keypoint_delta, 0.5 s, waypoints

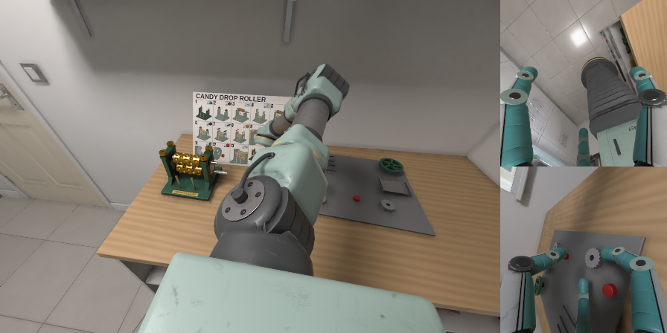R 225 511 466, 69 48 -54, -38 88 30, 61, tips 0 -39 146, 33 19 146, -33 19 147. L -425 152 -22, 0 100 0, 18 0 98, 142, tips 0 82 147, 71 -41 147, -71 -41 147. Base. Head -80 42. Camera 583, 0 67 74, 100 0 0

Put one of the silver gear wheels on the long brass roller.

R533528482501497498498505501t500500500i501499500m500500500 L503499500499499500499499500 E500500
